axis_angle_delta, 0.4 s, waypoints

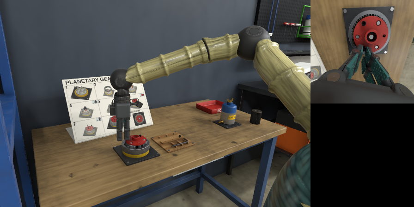R 770 19 80, -1 0 -100, -92 39 1, 9. Base. Camera 66 376 473, 77 -56 -31, -58 -81 3

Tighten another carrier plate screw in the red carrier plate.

position: 1.1 -1.3 0.0; rotation: -0.01 -0.01 -1.00 53.0; gripper: 0.0
base: 0.0 0.0 0.0
